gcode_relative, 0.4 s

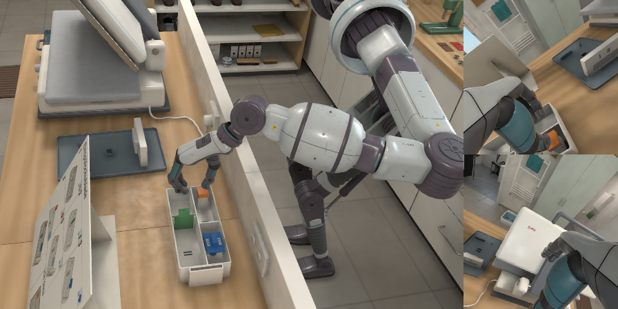R 601 29 476, 0 0 -100, 100 0 0, 119, tips 21 -14 152, 30 130 154, 6 130 155. L 582 548 95, 0 1 -100, -99 -11 0, 34, tips 21 -31 153, 30 -85 154, 6 -85 154. Base. Camera 638 1474 956, -12 -77 -63, -99 8 9

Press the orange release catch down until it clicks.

T2 G91 G1 X6.7 Y3.5 Z-13.7 A-0.1 B0.2 C0.0 S33.5
